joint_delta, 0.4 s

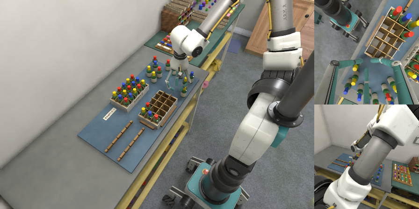R joints 156 21 -146 135 128 -43 62, 430 -126 939, -1 0 -100, 100 9 -1, 29, tips 0 -21 199, 19 10 199, -18 10 199. Torso joints 286. Base. Camera 99 448 1666, 38 -47 -80, -78 -62 0

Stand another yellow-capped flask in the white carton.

R491501501482501491490499t500500500i500500500m500500500 B493500500
